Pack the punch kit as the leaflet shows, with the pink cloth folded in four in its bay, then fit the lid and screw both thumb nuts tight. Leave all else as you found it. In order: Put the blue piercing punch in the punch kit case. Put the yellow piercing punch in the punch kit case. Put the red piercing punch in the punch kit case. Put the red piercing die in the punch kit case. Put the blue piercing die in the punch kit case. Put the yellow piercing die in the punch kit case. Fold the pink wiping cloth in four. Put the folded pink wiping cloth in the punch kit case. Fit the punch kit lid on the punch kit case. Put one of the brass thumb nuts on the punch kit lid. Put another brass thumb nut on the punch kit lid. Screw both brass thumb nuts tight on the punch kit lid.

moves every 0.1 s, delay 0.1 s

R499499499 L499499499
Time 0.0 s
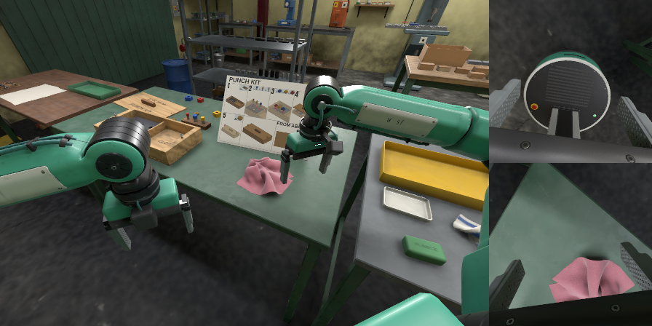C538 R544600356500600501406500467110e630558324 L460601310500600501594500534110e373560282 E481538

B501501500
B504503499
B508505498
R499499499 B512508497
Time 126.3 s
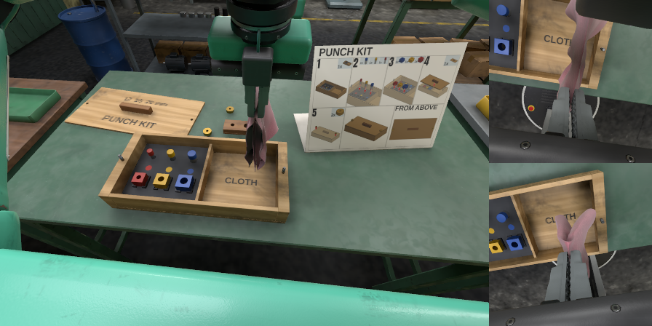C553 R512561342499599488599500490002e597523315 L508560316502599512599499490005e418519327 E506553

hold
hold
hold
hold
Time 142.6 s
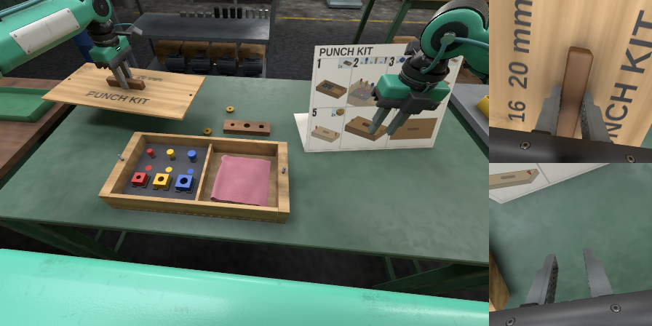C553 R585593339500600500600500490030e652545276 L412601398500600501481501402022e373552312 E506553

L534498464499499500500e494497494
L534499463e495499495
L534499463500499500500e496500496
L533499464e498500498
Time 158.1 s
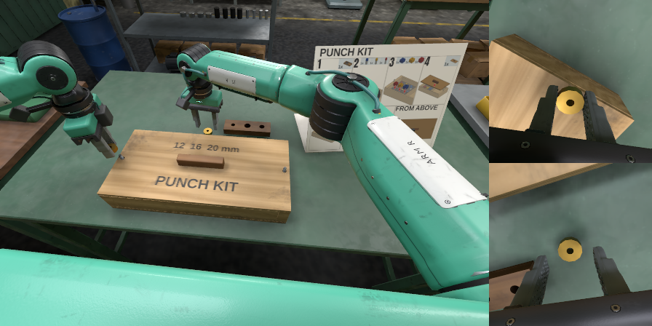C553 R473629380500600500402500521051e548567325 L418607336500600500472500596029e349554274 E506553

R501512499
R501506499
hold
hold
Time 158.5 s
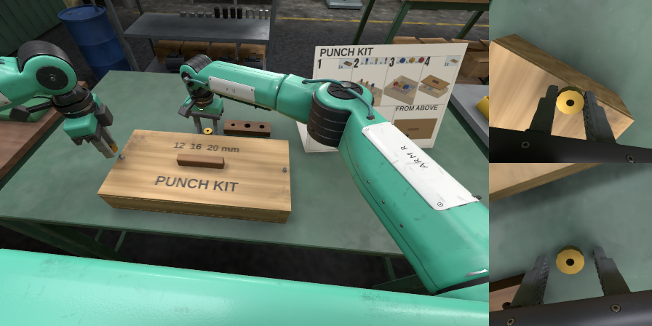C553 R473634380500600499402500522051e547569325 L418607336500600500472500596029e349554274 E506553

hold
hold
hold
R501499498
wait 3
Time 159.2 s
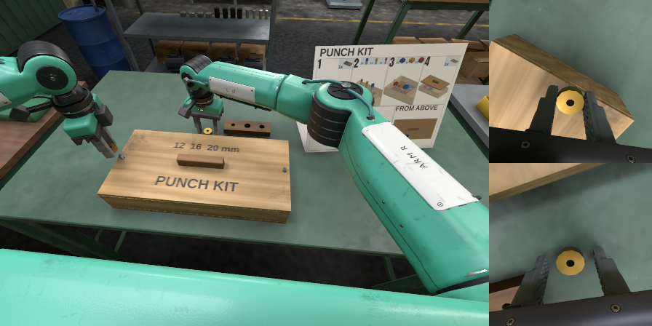C553 R473634380500600500402500522051e548569325 L418607336500600500472500596029e349554274 E506553

R501498498500500500460
R501498498500500500460
R501499499501500501460
R501499499501500501472
R501499499500500500500
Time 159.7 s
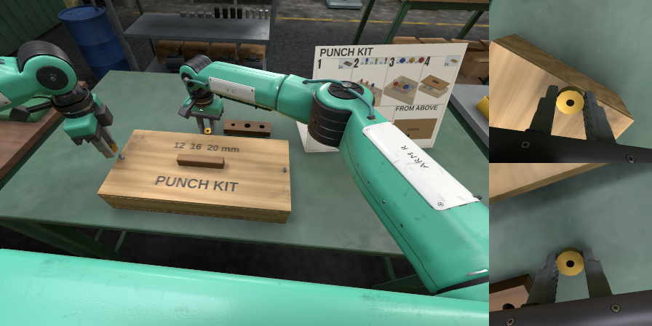C553 R473634380500600500402500522028e549569325 L418607336500600500472500596029e349554274 E506553

hold
hold
hold
R501493499
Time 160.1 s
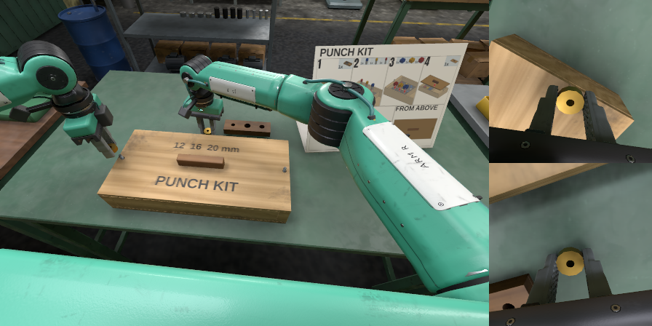C553 R473634380500600500402500522028e548569325 L418607336500600500472500596029e349554274 E506553

R503484497500498500500
R509472492500493500500
R515462485500487500500
R524458477500479501500
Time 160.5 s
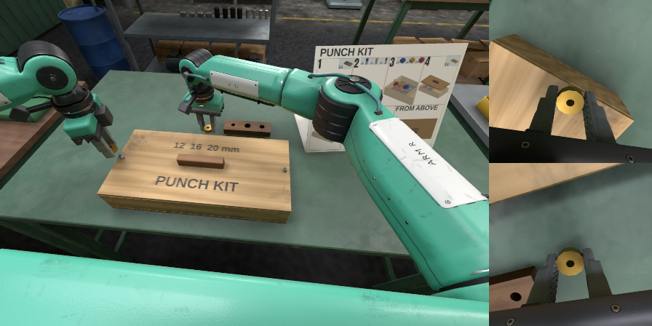C553 R476625378500600500401500515028e555563326 L418607336500600500472500596029e349554274 E506553

R532461469500473501500
R539470463500471500500
R542481459499470500500
R544490456499469500500
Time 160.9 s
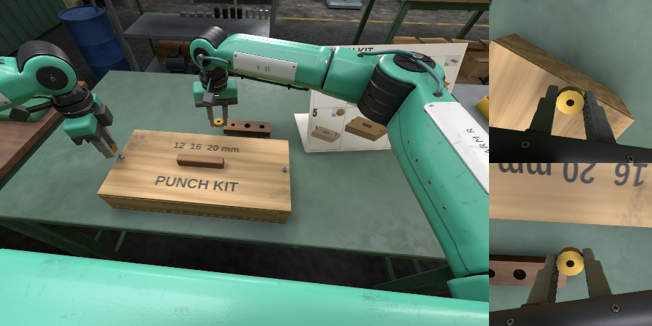C553 R489611364499600501403500475028e578556327 L418607336500600500472500596029e348554274 E506553

R547494454500469500500
R548495454500470500500e554497486
R547496454499470499500e549496484
R545496455499470499500
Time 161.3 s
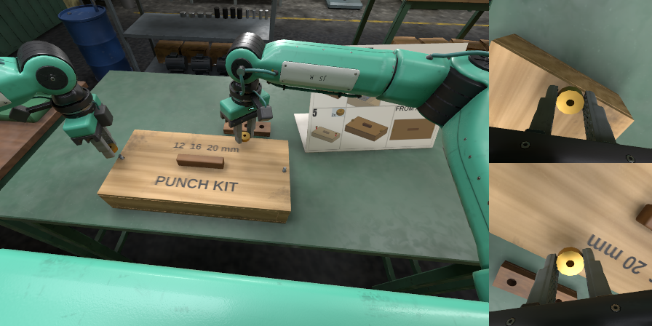C553 R509609345499600501424500434028e602555321 L418607336500600500472500596029e348554274 E506553

R541497459499473500500
R532498469499480500500
R521499480500487499500
R510499490500493499500
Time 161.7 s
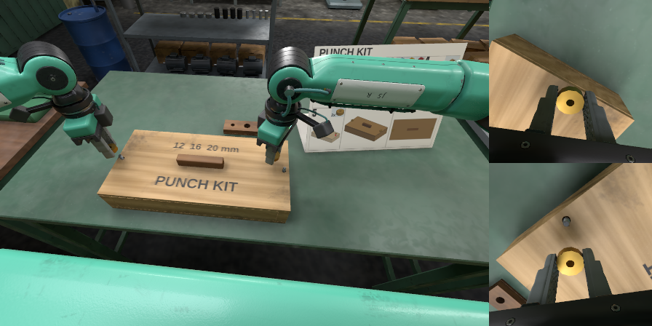C553 R523608331499600500450500414028e615555315 L418607336500600500472500596029e348554274 E506553

hold
hold
R501499499
hold
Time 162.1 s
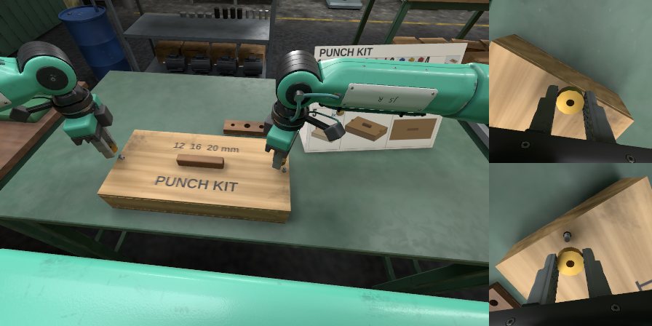C553 R526608328500600500455500411028e617555314 L418607336500600500472500596029e348554274 E506553

R503500498
R505502497
R506502497
R505502497
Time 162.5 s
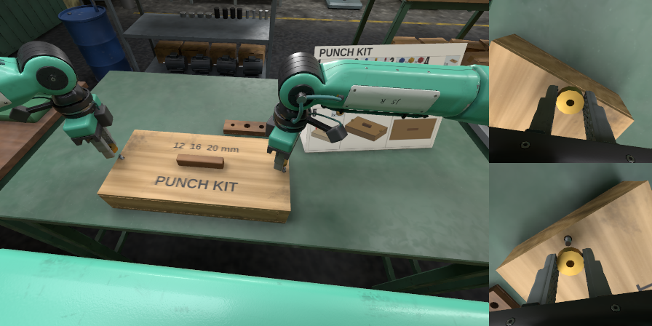C553 R527609328500600500455500411028e619555313 L418607336500600500472500596029e348554274 E506553

R505502497
R505502497
R505502497
R504503497
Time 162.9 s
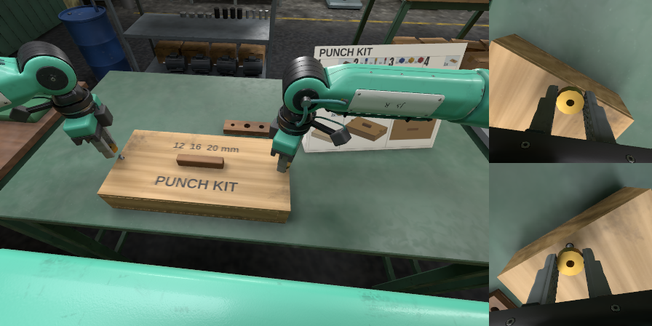C553 R529610327500600500455500411028e620556312 L418607336500600500472500596029e348554274 E506553

R503504498
R501504499
R501504499
R501505499
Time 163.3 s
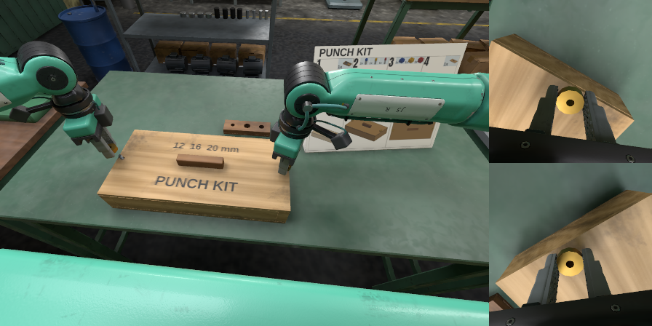C553 R529612327500600500455500411027e621557311 L418607336500600500472500596029e348554274 E506553

R501504499
R501503499
R501502499
R501499499
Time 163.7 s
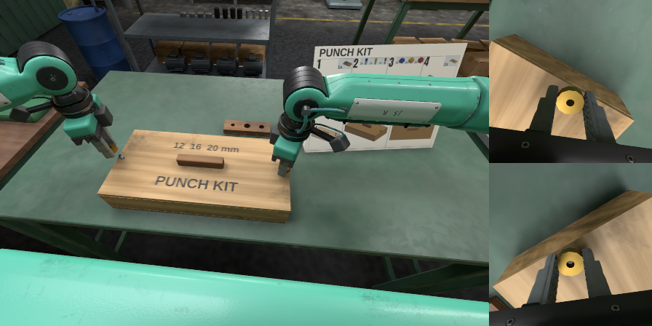C553 R529614327500600500455500411027e621558311 L418607336500600500472500596029e348554274 E506553

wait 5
L501499499
L503501499
L505502499
L505503498
L505503498
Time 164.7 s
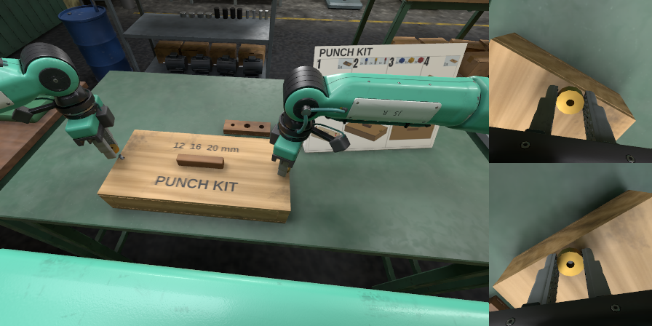C553 R529614327500600500455500411027e621558311 L419608336500600500472500596029e349554275 E506553

L505503498
L505502499
L504503499
L502504499
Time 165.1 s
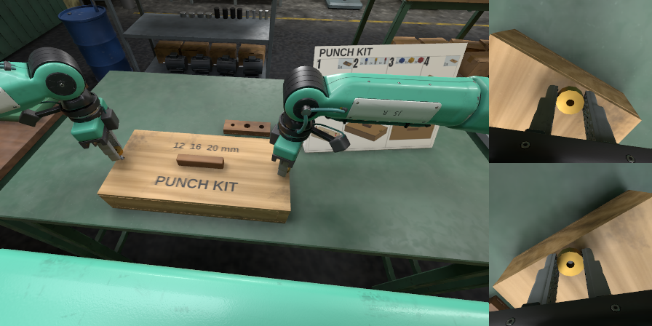C553 R529614327500600500455500411027e621558311 L420610336500600500472500596029e349554276 E506553

L501504499
L501503499
L501503499
L501504499
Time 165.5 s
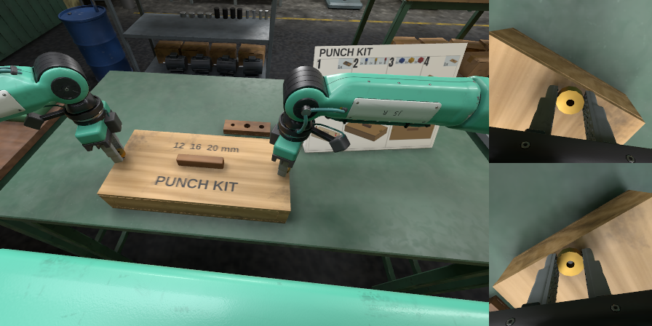C553 R529614327500600500455500411027e621558311 L421612336500600500472500596029e349555276 E506553

L501503499
L501499499
hold
hold
hold
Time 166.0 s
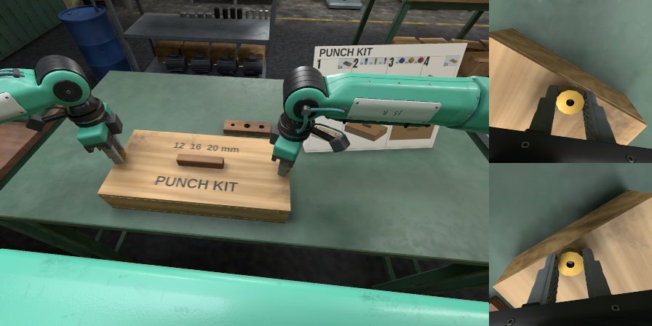C553 R529614327500600500455500411027e621558312 L421613336500600500472500596029e349555276 E506553

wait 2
R501499499500525500500 L501499499500525500500
R501499499500550500500 L501499499499550500500
R501499499500558500500 L501499499499558500500
R501499499500558499500e499498501 L501499499500558500500e502499503
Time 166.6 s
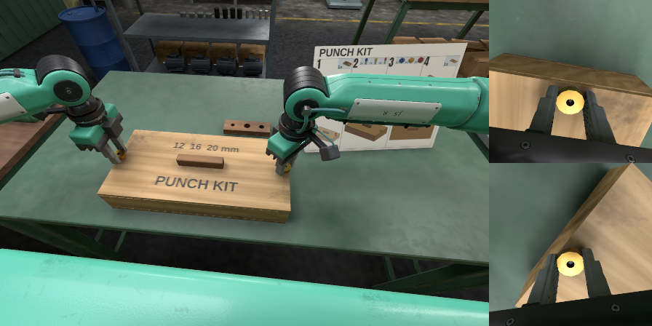C553 R529614327500600500413500451027e621559311 L421613336500600500531500595029e349556277 E506553

R500499499499559499500 L501499498499559500500
R500499499499559499500 L501499498499559499500
R500499499500558499500e499498501 L501499498499559499500
R500499499500558499500 L501499498499559500500
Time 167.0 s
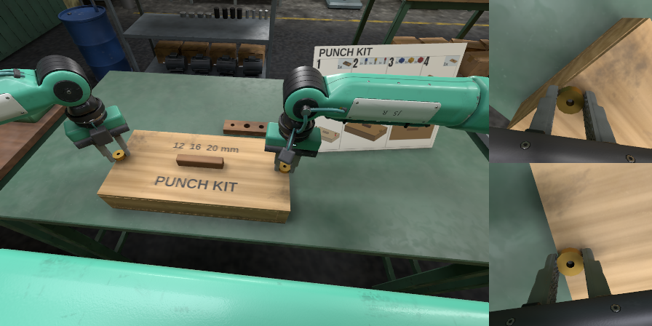C553 R529614327500600500407500537027e620558311 L420613336500600500594500535029e349556277 E506553

R500499499500559499500 L501499498500559500500e501498502
R500499499499559499500 L501499498500559499500
R500499499499560499500e498496501 L501499498499559499500
R500499499499559499500 L500499497499559500500
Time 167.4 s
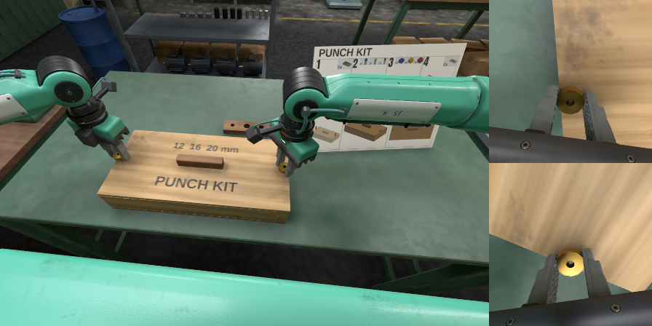C553 R529614327500600500471500596027e620557312 L421613337500600501586500449029e349556277 E506553

R500499500499559500500 L500499498499559500500e500497501
R500499500499559500500 L500499498499559499500
R500499500499559499500 L499499498499559499500
R500499500499559499500 L499499498499558500500
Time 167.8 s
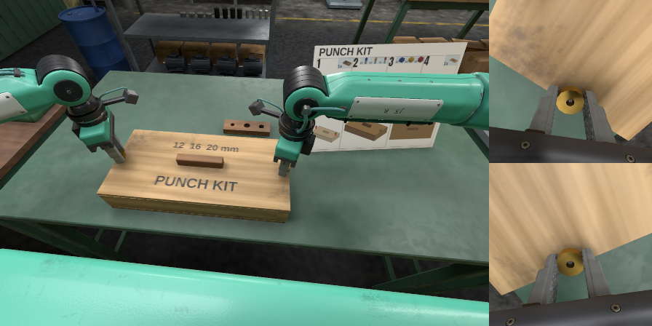C553 R529613327500600500557500582027e620556312 L421613336501600501513500401029e349555277 E506553

R500499500500559500500e499498500 L499499498500558500500
R500499500500559500500 L499499498500559500500
R500499500500559499500 L499499499500559500500
R501499500500560499500e499496500 L499499499500560500500e501499502
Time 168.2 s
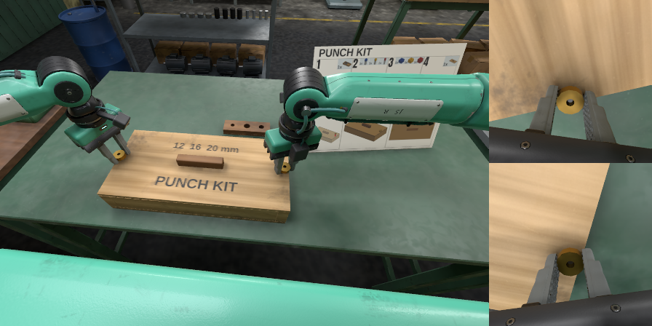C553 R529614327500600500600500508027e621556311 L421614336500600500432501427029e349556277 E506553

R501499500500560499500 L499499499500559500500
R501499500499559499500 L499499499500559500500
R501499500499559499500 L499499500499559500500
R501499500499556499500 L500499500499556499500e501498502
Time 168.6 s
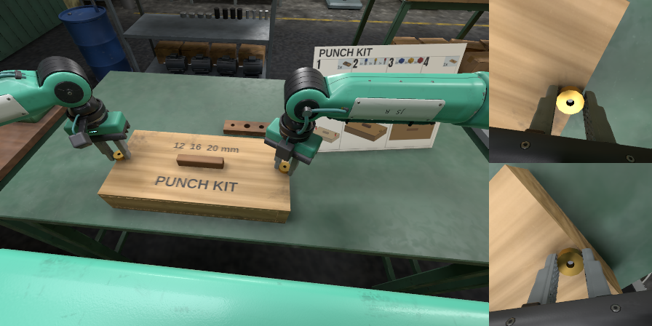C553 R529614327499600500568501427027e621555311 L421614336500600500400500508029e349557277 E506553

R501499500499541499500 L500499500500541499500
R501499499499523499511e498497501 L500499500500523500510
R501499499500510499500 L500499500500510500509
R501499499500503499500
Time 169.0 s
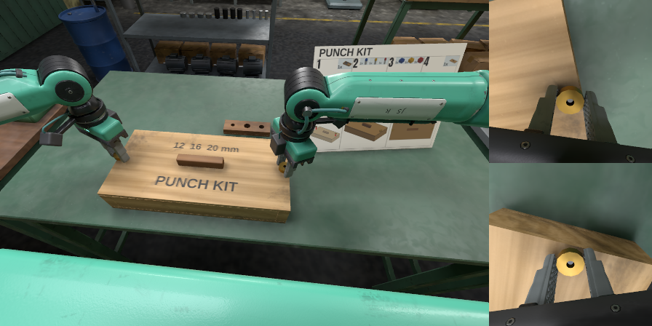C553 R529614327499600500532501405038e621554311 L421614336499600499412500548039e349556277 E506553

hold
R501499499499496500500 L501498498500496500500
R501500499500476500500 L501499498500477500500
R501500499500456501500 L501499499501456500500
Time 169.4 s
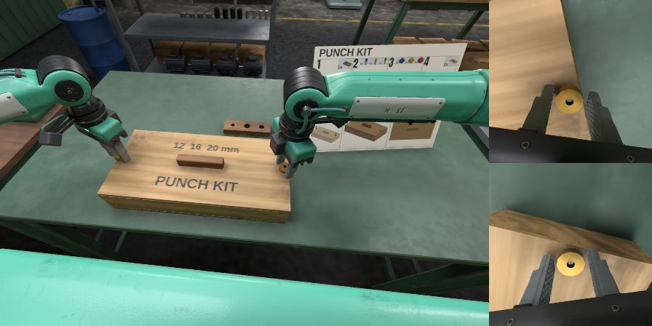C553 R530614327500600500538500407038e621554311 L421613336500600499410500543038e349556277 E506553

R500499499500446501500e501502500 L501499499501446501500
R500499499501445501500 L501498499500444501500
R500499499501445501500 L501499499500444500500
R501500499501444500500 L501499499500444500500e502497502
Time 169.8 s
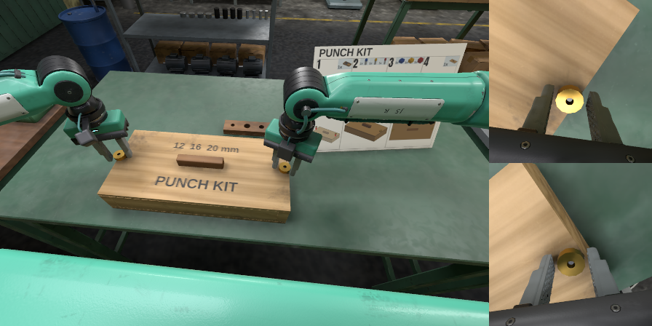C553 R529614327500600500596500473038e621556311 L421614336501600500411500454038e349557276 E506553

R501499499501444500500 L501499499500445501500
R501499499500445501500e500501500 L501498500500445501500
R501499499500445501500 L501499499500445501500
R501499499501444501500 L501499499500444501500
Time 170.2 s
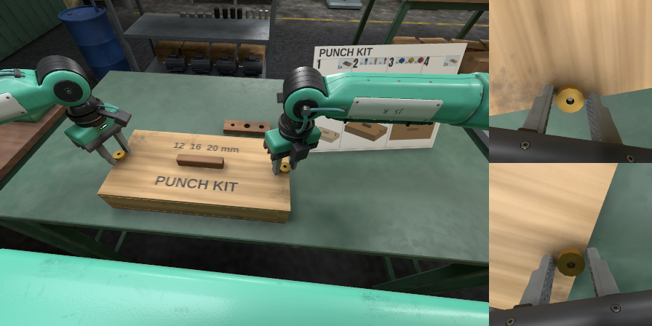C553 R529614327500600499584500554038e621556311 L421614336500600500475500403038e349556277 E506553

R501500499501444500500 L501499499500445501500
R501500499500444500500e499500501 L501499499500444501500e501497502
R501499499500445501500 L500499499501444501500
R501499499500445501500 L500498499501444500500
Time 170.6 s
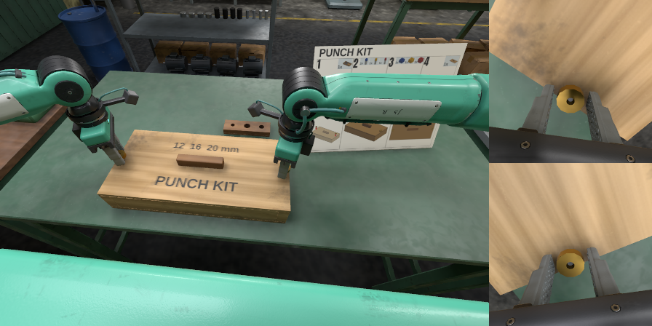C553 R529614327500600500515500599038e621557311 L421613336500600500556500417038e349555277 E506553

R501499499501445501500 L501499499500445500500
R500499499501445501500e500501500 L501499499500445500500
R501500499500444500500 L501499499500445501500
R501499499500444500500 L501499499500445501500
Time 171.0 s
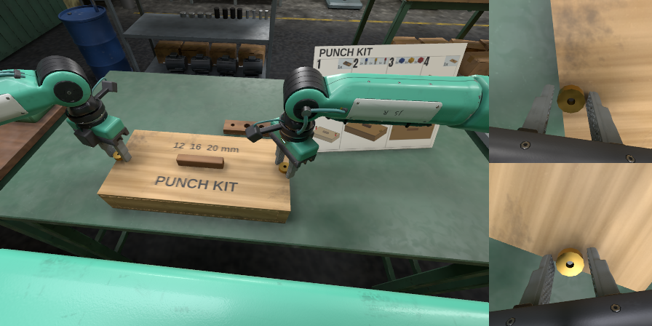C553 R530614327500600500436500576038e621557312 L421613336500600500599500487038e349556277 E506553

R500499499500445501500 L501499499500444500500e501496501
R501499499500445501500e499499500 L501499499500444500500
R501499499501445500500 L501498499500445501500
R501499499501444500500 L500499498500445501500
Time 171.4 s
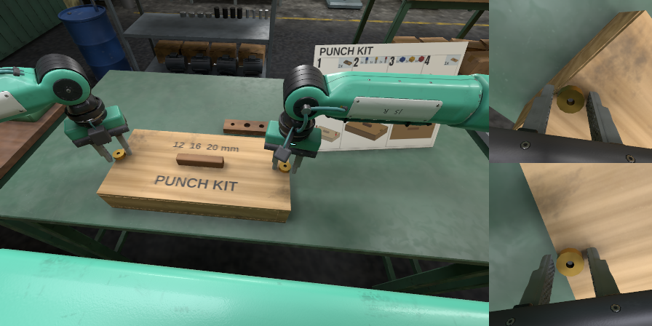C553 R529613327500600500401500513038e621557311 L421613336500600500582500558038e349554277 E506553

R501500499500444501500 L500499499501445501500
R501500499500444501500e499502500 L501499499501444501500
R501500499501445500500 L502499499500445500500
R500499499501448500462 L501499499500448500462
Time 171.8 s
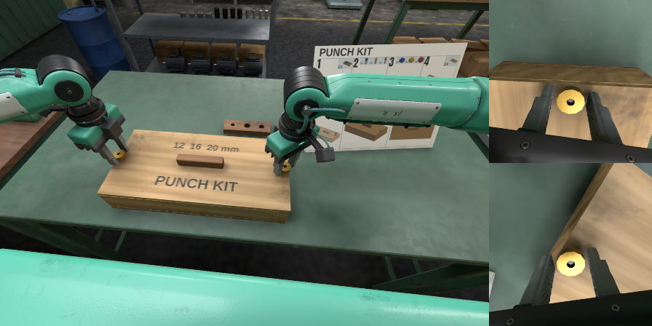C553 R529614327500600500432500427038e621559311 L421614336500600500501500600038e349555277 E506553

R500499499500468500500 L500499499500468500500
L501499499500489500500
R501499499500499500500
hold
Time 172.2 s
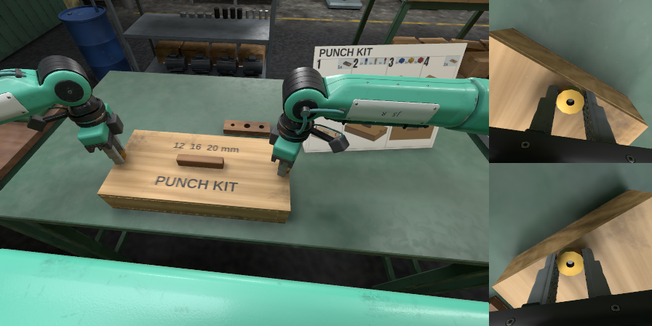C553 R529614327500600500455500411027e620559312 L421614336500600499472501596029e349556277 E506553

hold
R501499499500525500500 L501499499500525500500
R501499499500550500500e499496500 L501499499500550500500
R501499499500558500500 L501499499500558499500e501499502
R501499499500558500500 L501499499500558499500
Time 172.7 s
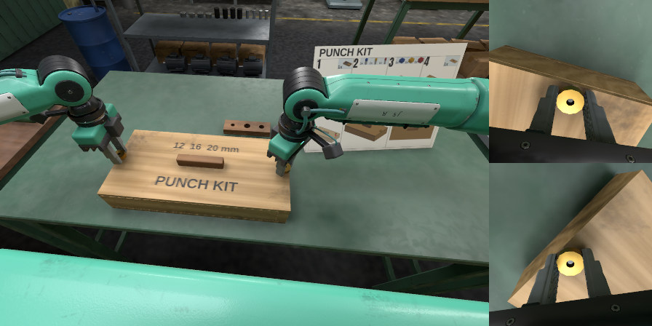C553 R529614327500600500419500442027e621557311 L421613336499600500520500598029e349556277 E506553

R501499499499558500500 L501499498500559499500
R501499499499559499500 L501499498500559499500
R501499498499559499500 L501499498500559499500e501499501
R500499498500559500500 L501499498500559499500
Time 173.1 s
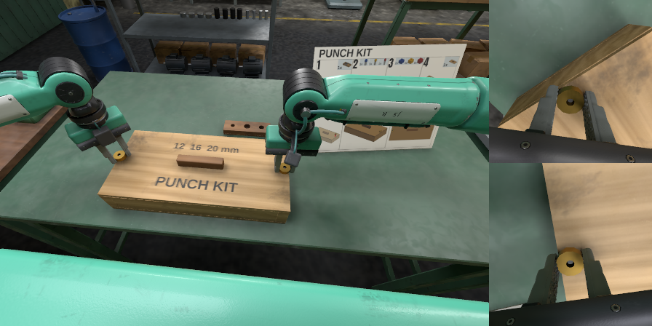C553 R530615327500600500404500526027e621558311 L421614336500600500589500546029e349556277 E506553

R500499499500559499500 L500499498500559499500
R500499499499559499500e500497501 L500499498500559499500e501497500
R500499499499559499500 L500499498500559500500
R500499499499559499500 L500499498500559500500
